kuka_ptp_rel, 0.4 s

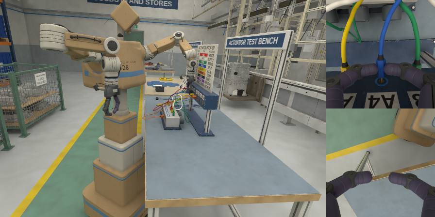R joints 113 61 -110 128 -84 9 48, 298 -362 240, -1 0 -100, -29 96 0, 22, tips 0 -20 130, 0 19 131. L joints -48 135 24 107 -50 18 88, 362 412 218, -1 0 -100, -60 80 0, 7, tips 0 13 130, 0 -11 131. Torso joints 596. Base. Camera 900 -931 550, -47 82 -32, 86 51 5

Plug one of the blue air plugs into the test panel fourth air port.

R: PTP_REL {A1 -0.03, A2 -0.07, A3 -0.01, A4 -0.13, A5 0.02, A6 0.01, A7 -0.07}
R: GRIP(22.2)
L: PTP_REL {A1 -0.64, A2 0.53, A3 -0.09, A4 -2.11, A5 0.24, A6 1.07, A7 -1.11}
L: GRIP(0.0)
L: SET_thumb({thumb_x 0.0, thumb_y -6.6, thumb_z -5.2})
L: SET_index({index_x 0.0, index_y 10.5, index_z -8.1})
